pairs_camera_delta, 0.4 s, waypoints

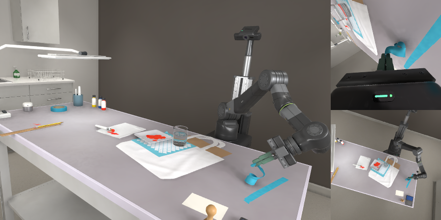R 346 199 846, -80 50 31, 42 86 -29, 2. Camera 450, 7 -97 -23

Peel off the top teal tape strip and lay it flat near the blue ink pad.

position x=+25 y=+23 z=+31 rotation rx=-0.8 ry=+1.6 rz=-0.6 grip=-2
